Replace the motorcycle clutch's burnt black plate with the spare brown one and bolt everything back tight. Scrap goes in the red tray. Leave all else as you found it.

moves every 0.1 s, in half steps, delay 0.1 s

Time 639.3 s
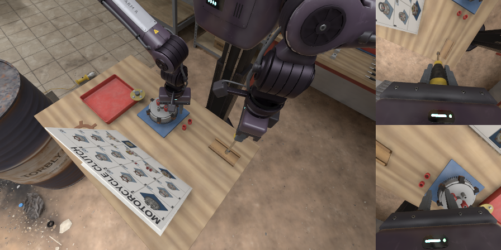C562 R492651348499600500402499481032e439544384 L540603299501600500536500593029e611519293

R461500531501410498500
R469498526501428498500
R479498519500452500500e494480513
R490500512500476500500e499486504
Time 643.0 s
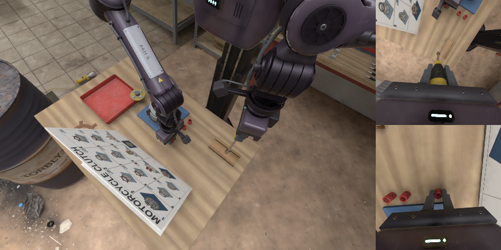C562 R490674323500600500434500424018e456556369 L540603299501600500536500593029e611519293

hold
hold
hold
R499498504
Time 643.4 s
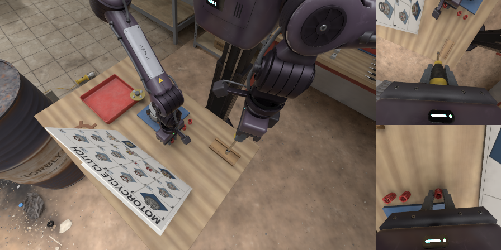C562 R490674323500600500434500424033e456557369 L540603299501600500536500593029e611519293

R499494504
R499478502
R499454504
R497424510
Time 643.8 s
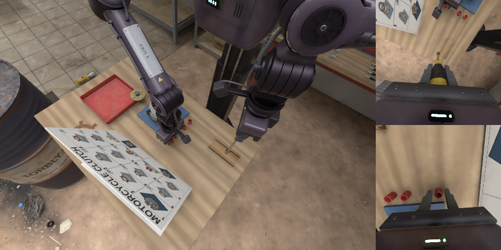C562 R490671323500600500434500424032e454553370 L540603299501600500536500593029e611519293

R494406519e472434516
R483416547e461432531
R471440577e449450549
R461470597
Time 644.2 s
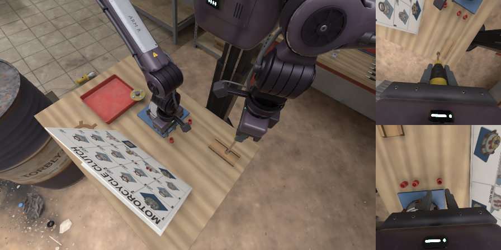C562 R488655327500600499435499424032e448542374 L540603299501600500536500593029e611519293

R458490606
R457498608
R461500603e449502580
R470500581e461514569
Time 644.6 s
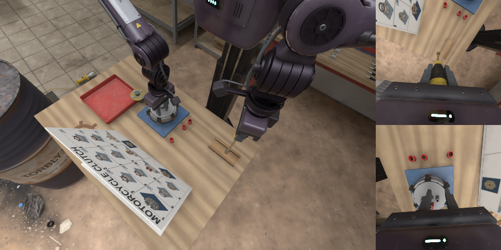C562 R479651349500600499434500425032e435537390 L540603299501600500536500593029e611519293

R480500555e473512552
R489500528
R497500510
hold
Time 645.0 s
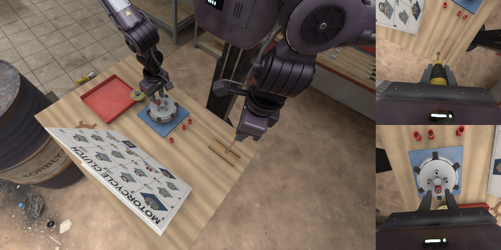C562 R474651362500600500434500424032e428539402 L540603299501600500536500593029e611520293

hold
hold
hold
R499514502
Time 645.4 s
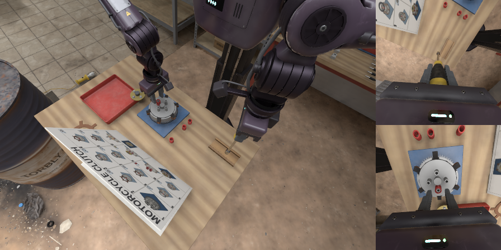C562 R474651362500600500434500424032e429539402 L540603299501600500536500593029e611520293

R499530502
R501532503
R501526504500500500467
R501516504
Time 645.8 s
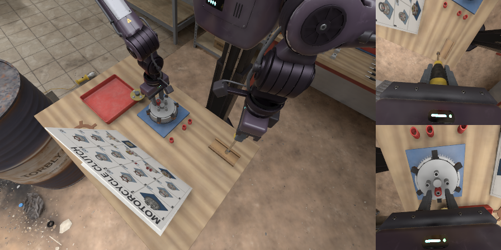C562 R474656362500600500434500425032e429542400 L540603299501600500536500593029e611520293

hold
hold
hold
R499498502
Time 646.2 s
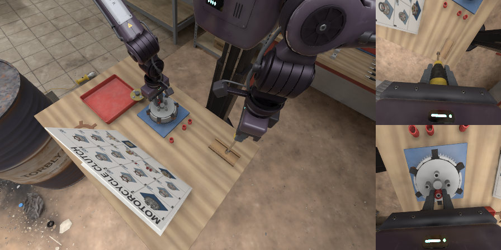C562 R474658362500600500434500425018e429543400 L540603299501600500536500593029e611520293

R499494502
R499472502
R501450503
R502450501
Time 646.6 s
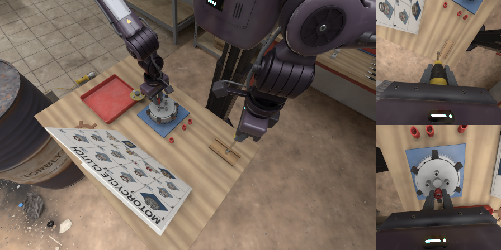C562 R474654362500600500434500425018e429542401 L540603299501600500536500593029e611520293

R506464496
R521482473
R540494448
R555502427
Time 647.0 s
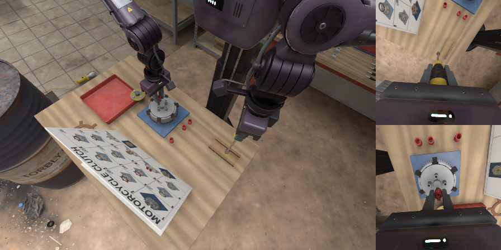C562 R477647357500600500434500425018e430538400 L540603299501600500536500593029e611520293

R563510415e556514411
R568538412
R564568418
R549588438
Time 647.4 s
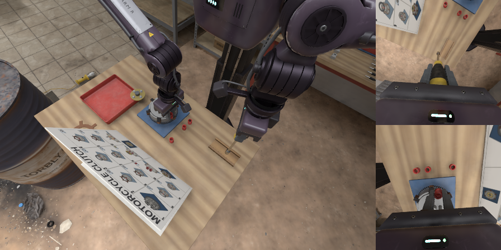C562 R491654339500600501434501425018e441542381 L540603299501600500536500593029e611519293

R529594461
R511578485
R501554498
R497528503
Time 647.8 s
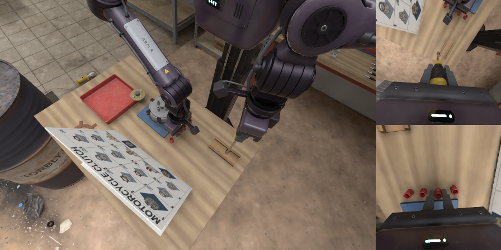C562 R497672331500600501434500425018e453556371 L540603299501600500536500593029e611519293

R498508506
hold
hold
R499498502500500500514
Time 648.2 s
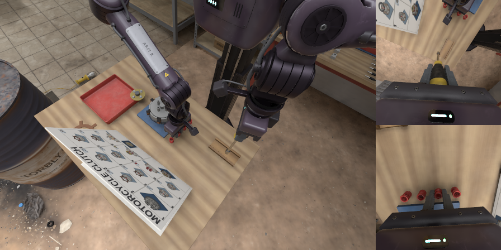C562 R497674331500600500434500425018e454558371 L540603299501600500536500593029e611519293

hold
hold
hold
hold
hold
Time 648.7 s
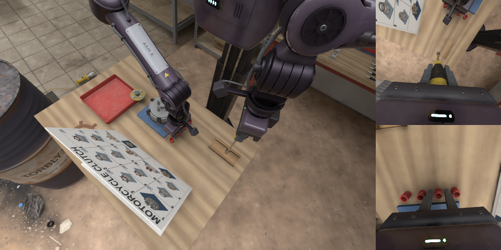C562 R497674331500600500434500425032e454558371 L540603299501600500536500593029e611519293

hold
R499484504
R499466504500500500513
R499438504
R497418510500506500500
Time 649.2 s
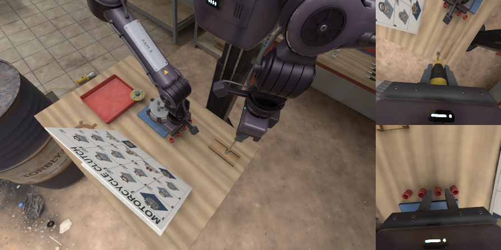C562 R497669331500600500434500424032e452554372 L540603299501600500536500593029e611519293

R485418527500520500500
R470432549500538500500
R455456568500554500500
R447480580500564500500
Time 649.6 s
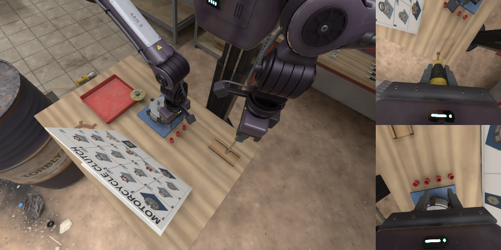C562 R492652338500600500420500440045e441546381 L540603299501600500536500593029e611519293

R446496584500566500500
R452500579500562500500e452500573
R464500560502548501500
R477500539502530501500
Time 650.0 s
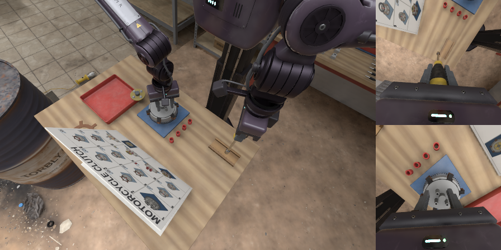C562 R482651353500600499402500478045e432546394 L540603299501600500536500593029e611520293

R489500520500514500500
R498500506500504500500
hold
hold
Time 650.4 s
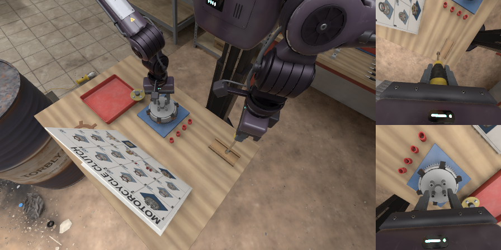C562 R479651358500600500400500493045e429547399 L540603299501600500536500593029e611520293

R499516502
R499532502
R499534504
R499528504
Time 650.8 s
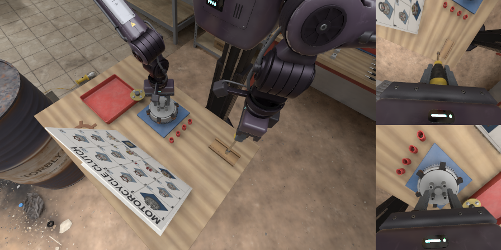C562 R479656358500600500400500493045e430550398 L540603299501600500536500593029e611520293

R501514503
R501504503
hold
R499498502500500500460
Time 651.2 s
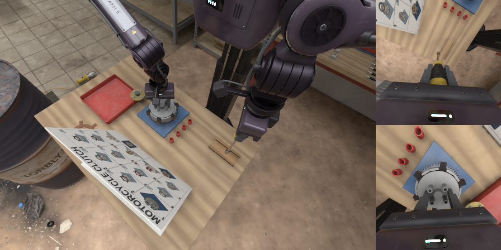C562 R479659358500600500400500492045e430551398 L540603299501600500536500593029e611520293

R499498502500500500460
R499498502500500500460
hold
R501500503500500500462
hold
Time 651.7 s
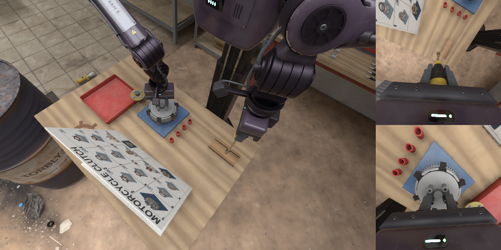C562 R478659358500600500400500492021e430551398 L540603299501600500536500593029e611520293

R501498504
R501490504
R499480502
R499468502
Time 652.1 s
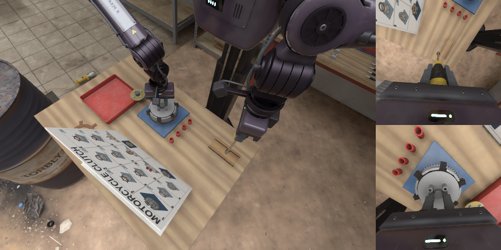C562 R479658358500600500400500492021e430550398 L540603299501600500536500593029e611520293

R501460503
R501462503
R499474504
R499486502
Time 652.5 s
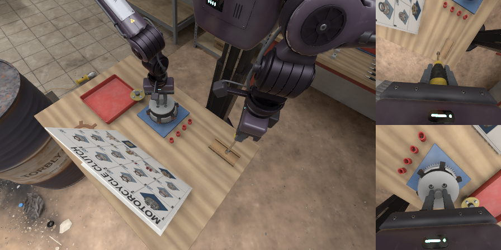C562 R479651358500600500400500492021e429547400 L540603299501600500536500593029e611520293

hold
hold
hold
R495500523
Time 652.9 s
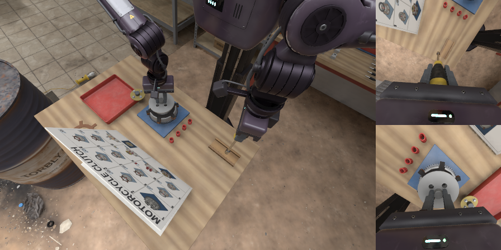C562 R479649358500600500400500492021e429546400 L540603299501600500536500593029e611520293

R485500548
R473500578
R466500600e475492599
R464502612e477494617
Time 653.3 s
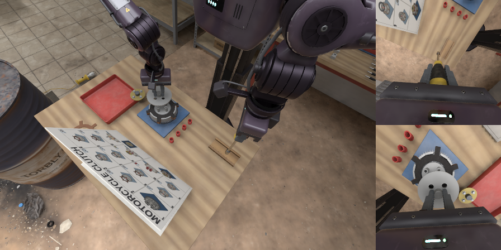C562 R473650373500600500400500492021e424545415 L540603299501600500536500593029e611520293

R462502612e487514647 Le496494499
R457502608e502528671
R455506601e523520665
R470528587e534522629
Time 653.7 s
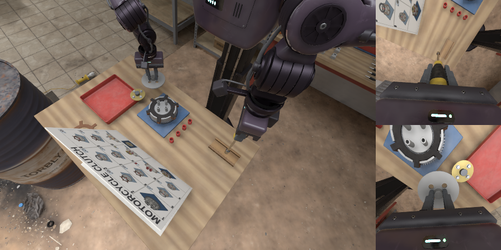C562 R465650393500600500400500492021e423548441 L540603299501600500536500593029e611519293

R488554570
R496578539
R501590511e496536486
R502576501e493534475
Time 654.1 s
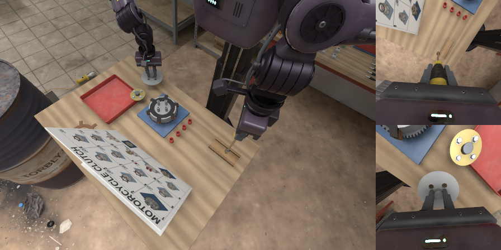C562 R462667406500600501400500492021e428555458 L540603299501600500536500593029e611519293

R502548501
R502522501
hold
hold
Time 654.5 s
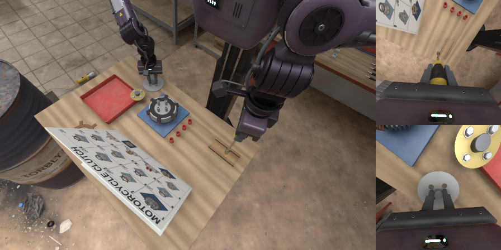C562 R462674405500600500400500492021e428558455 L540603299501600500536500593029e611519293

hold
hold
hold
R502500501500502500523
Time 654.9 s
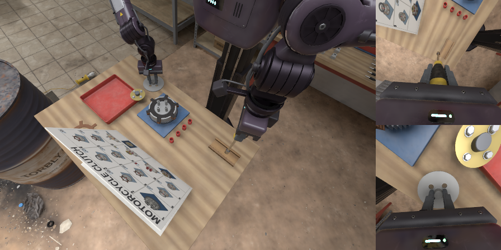C562 R462674405500600500400500492021e428558456 L540603299501600500536500593029e611519293

hold
hold
hold
hold
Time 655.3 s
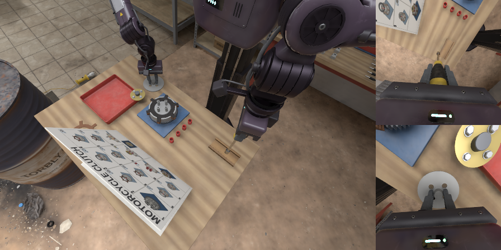C562 R462674405500600500400500493039e428558455 L540603299501600500536500593029e611519293

hold
R500490500
R500474500
R502448501498498499486
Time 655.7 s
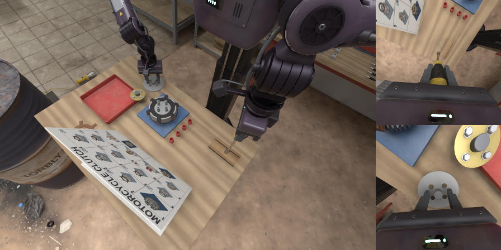C562 R462671405500600500400500493044e428557457 L540603299501600500536500593029e611519293

R503422497500496500500
R505414478500486500500
R503426451500468500500
R505450426502452501500
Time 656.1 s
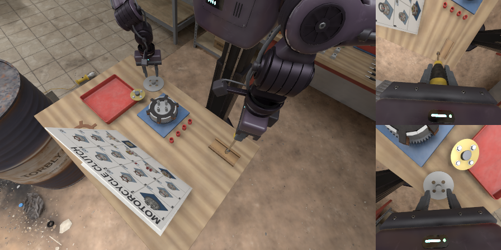C562 R463655400500600499402500481030e428553458 L540603300501600500536500593029e611519293

R507476406502440501500e468498376
R507492399502436501500e476498371
R508498402500436500500e490496381
R510498417500446500500e499502405
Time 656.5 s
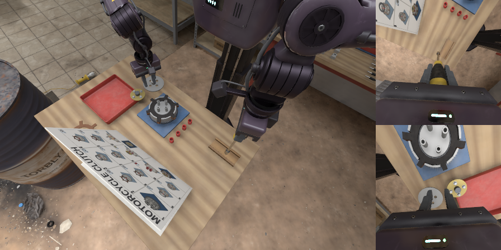C562 R464652378500600500421500438030e423552432 L540603299501600500536500593029e611519293

R508498444498462499500e503498438
R505498470498478499500e503496465
Re502502488
R500500500
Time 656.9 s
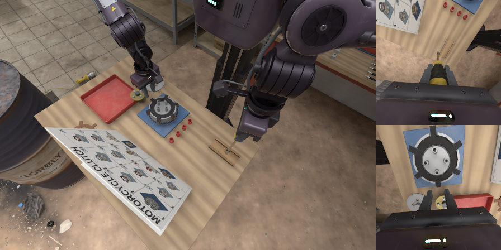C562 R465651370500600500435500424030e423552423 L540603299501600500536500593029e611519293

R499500502
hold
R501510503
R501532503
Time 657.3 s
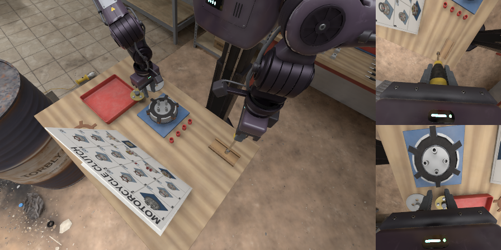C562 R465652370500600500435500424030e423552423 L540603299501600500536500593029e611519293

R499546502
R499546504
R501532504
R501514503
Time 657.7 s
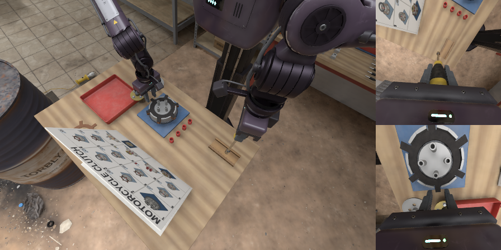C562 R465661370500600500434500424030e424557422 L540603299501600500536500593029e611519293

hold
hold
R501498503500500500470
hold
hold
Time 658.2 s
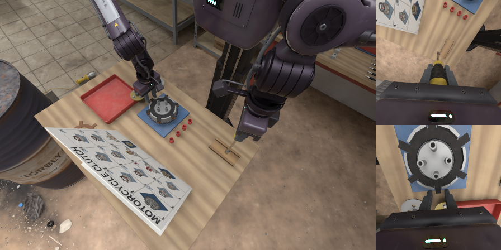C562 R465662370500600500435500424030e424558421 L540603299501600500536500593029e611519293

hold
hold
hold
R502496501
R502492501
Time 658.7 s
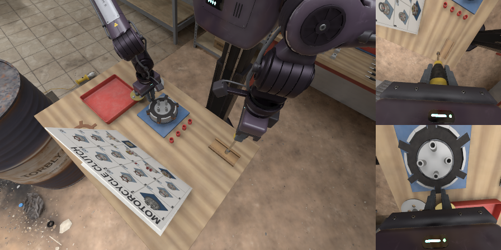C562 R465662370500600500435500424013e424558421 L540603299501600500536500593029e611519293

R501480503
R499468502
R501462503
R501460503
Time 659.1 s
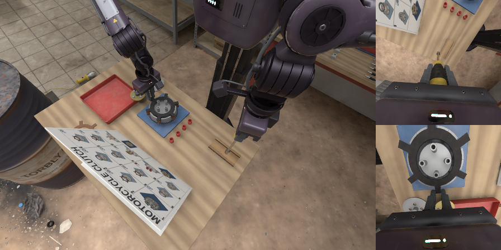C562 R465657370500600500435500424013e424555422 L540603299501600500536500593029e611519293

R501466503
R501476503
R499488502
R499494502
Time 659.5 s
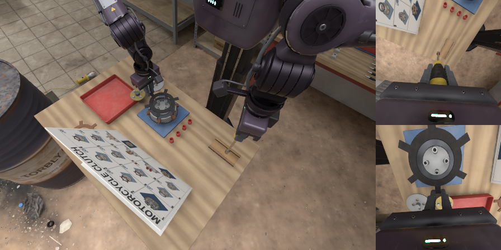C562 R465651370500600500435500424013e423553423 L540603299501600500536500593029e611519293

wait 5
R502500501
hold
hold
R501498503
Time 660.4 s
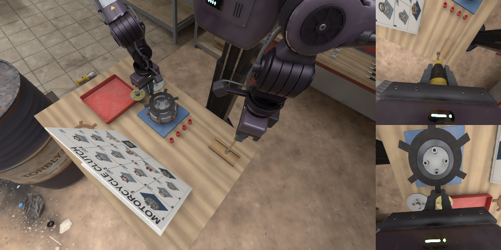C562 R465651370500600500435500424013e423552423 L540603299501600500536500593029e611519293

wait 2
R492498506
R478498510500502500500
R458500518500506500500
R439502527500508500500
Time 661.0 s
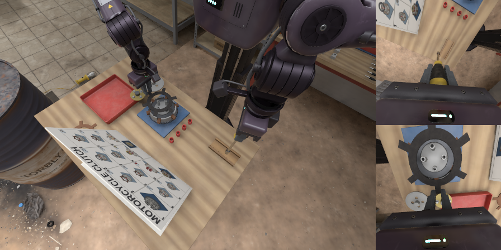C562 R460651371500600500433500426013e423552428 L540603299501600500536500593029e611519293

R422502534500510500500e499482563
R413500537498512499500
R409500536497512501500
R409502536499510502500
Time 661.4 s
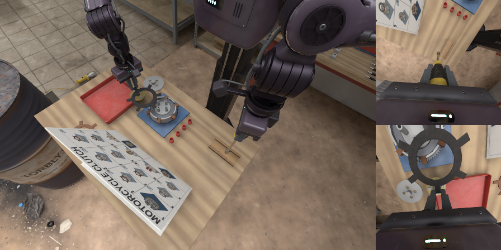C562 R441651379500600499427500432013e424549443 L540603299501600500536500593029e611519293

R409500536500510500500
R407500535500512500500
R409500536500512500500
R411500537500510500500
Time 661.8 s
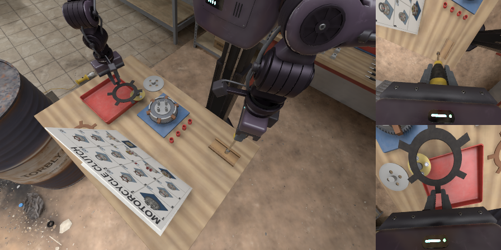C562 R423652386500600500422500437013e425548451 L540603299501600500536500593029e611519293

R418500535499510502500
R428504529501510503500
R447518521
R469534511500504500500
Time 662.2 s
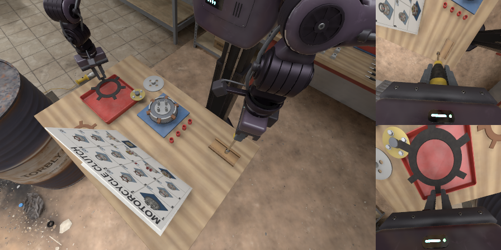C562 R405653392500600500418500443013e426548455 L540603299501600500536500593029e611519293

R486554506
R497568503e491518463
R502566501
R503556499
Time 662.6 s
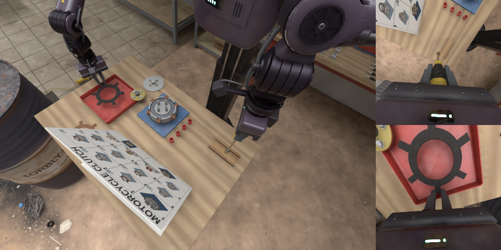C562 R402666393500600500417500444013e425551450 L540603299501600500536500593029e611519293

R504542501
R504526501
R504512501
hold
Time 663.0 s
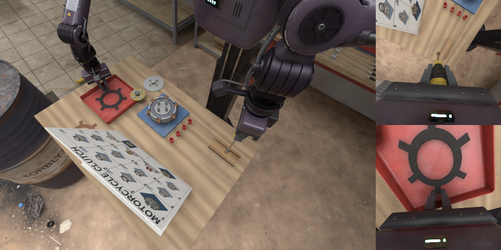C562 R402675393500600500417500444013e425555445 L540603299501600500536500593029e611519293

R502498501
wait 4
R503496499
hold
hold
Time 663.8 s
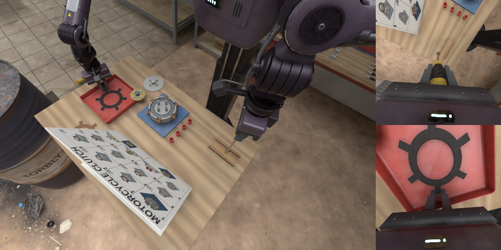C562 R402674393500600500417500444013e425555445 L540603299501600500536500593029e611519293

hold
R501498503500500500515
hold
hold
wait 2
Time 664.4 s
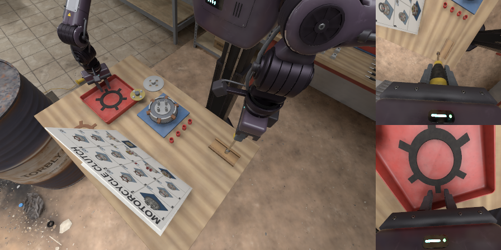C562 R402674393500600500417500444028e425555445 L540603299501600500536500593029e611519293

hold
R502486501
R502464501
R502446501500500500503
R504440499500502500500
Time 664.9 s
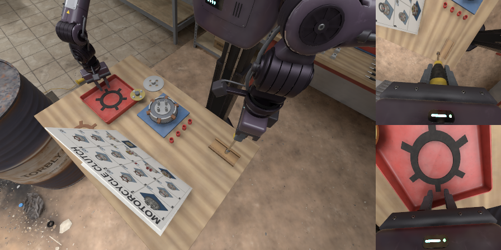C562 R402669393500600500417500444028e425553448 L540603299501600500536500593029e611519293

R504452482500514500500
R500476454500534500500
R499496424500556500500
R500500401500572500500
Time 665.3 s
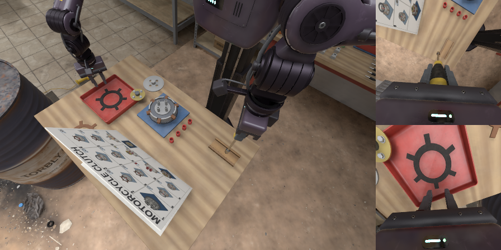C562 R402662386500600500408500460031e424552443 L540603300501600500536500593029e611519293

R501498391500580500500
R502498387500584500500
R502498389500584500500
R503496392499584502500
